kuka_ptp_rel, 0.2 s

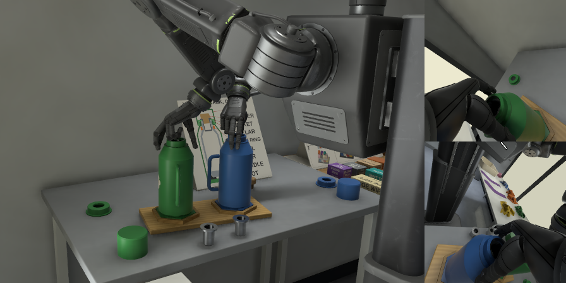R joints 95 31 -108 100 129 -59 -76, 413 -29 208, 0 0 -100, -62 79 0, 81, tips 13 -7 104, 20 86 105, 5 86 105, -8 34 55, -18 33 50. L joints 118 15 -135 115 82 -79 153, 467 132 208, 0 0 -100, -51 -86 0, 81, tips 13 8 104, 20 -87 105, 6 -87 105, -8 -34 56, -18 -33 50. Torso joints 753. Base. Camera -402 738 501, 74 -62 -26, -63 -77 3

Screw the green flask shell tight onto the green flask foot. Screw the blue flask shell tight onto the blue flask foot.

R: PTP_REL {A1 0.32, A2 0.22, A3 -0.24, A4 0.42, A5 -0.32, A6 0.76, A7 1.07}
R: GRIP(61.6)
R: SET_thumb({thumb_x -0.5, thumb_y 5.6, thumb_z -0.2})
R: SET_index({index_x 0.0, index_y -9.2, index_z 0.2})
R: SET_middle({middle_x 0.0, middle_y -6.7, middle_z 0.0})
L: PTP_REL {A1 1.18, A2 -0.79, A3 -1.30, A4 0.36, A5 0.22, A6 1.73, A7 -0.43}
L: GRIP(61.2)
L: SET_thumb({thumb_x 0.0, thumb_y -8.5, thumb_z 0.4})
L: SET_index({index_x 0.0, index_y 8.8, index_z 0.1})
L: SET_middle({middle_x -0.1, middle_y 9.0, middle_z 0.0})
